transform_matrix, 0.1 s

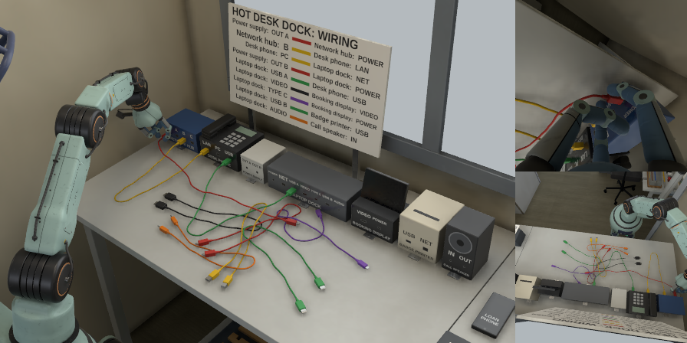R 617 297 41, 28 0 -96, 96 0 28, 29, tips 0 28 102, 17 9 147, -17 10 147. Base. Camera -498 -1188 1179, 59 56 -58, 65 -76 -7
matrix: 0.001 0.959 0.285 0.617 1.000 -0.002 0.003 0.297 0.004 0.285 -0.959 0.041; gripper: 0.029; thumb: 0.000 0.028 0.102; index: 0.017 0.009 0.147; middle: -0.017 0.010 0.147
base: 0.000 0.000 0.000

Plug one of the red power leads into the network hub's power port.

matrix: 0.003 0.959 0.283 0.617 1.000 -0.003 0.000 0.298 0.000 0.283 -0.959 0.041; index: 0.016 0.009 0.147; middle: -0.017 0.009 0.146
